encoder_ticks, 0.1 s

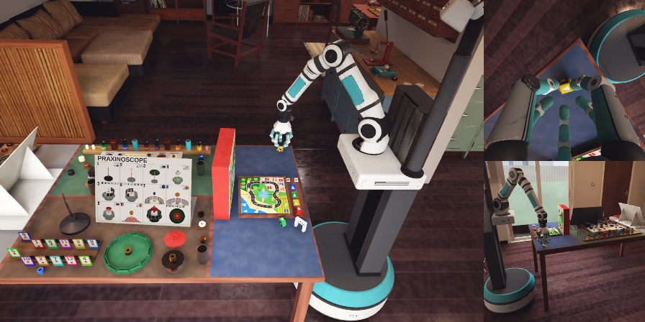R joints 45 37 112 0 31 -131, 404 -340 835, 0 0 -100, 6 100 0, 41, tips 0 -28 146, 27 -9 147, 17 23 147, -17 23 147, -27 -9 147. Torso joints 689. Base. Camera 680 1213 1880, -3 -80 -60, -100 2 2
2556,2468,3327,2043,2395,556,41,0,-28,146,27,-9,147,17,23,147,-17,23,147,-27,-9,147,689,0,0,2048

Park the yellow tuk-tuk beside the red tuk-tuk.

2556,2494,3322,2043,2376,556,41,0,-28,146,27,-8,146,17,23,147,-17,23,146,-27,-9,147,689,0,0,2048
